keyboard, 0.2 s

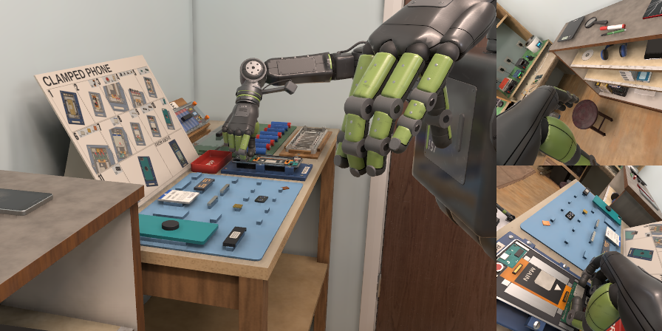R 0 363 1232, 1 100 0, -29 0 -96, 9, tips 18 29 106, 18 62 108, 6 45 64, -10 42 58, -22 41 52. L 127 111 429, 0 100 -1, 81 1 59, 96, tips 15 12 123, 21 -106 124, 4 -106 125, -13 -107 122, -28 -104 102. Base. Camera 388, 0 29 96, 100 -1 0

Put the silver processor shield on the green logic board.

R> r3 z2 index -1 2 0
